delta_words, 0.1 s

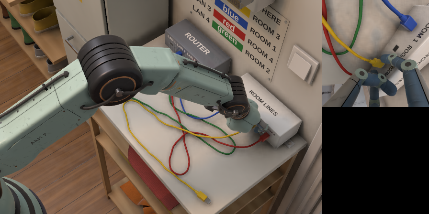R 247 1107 716, 34 91 25, 72 -42 55, 33, tips 0 28 101, 21 8 147, -21 8 147. Base. Camera 1149, 0 82 58, 100 0 0

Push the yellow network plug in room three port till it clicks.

R right 0 close 2t500500499i497501500m503501500 B500500500
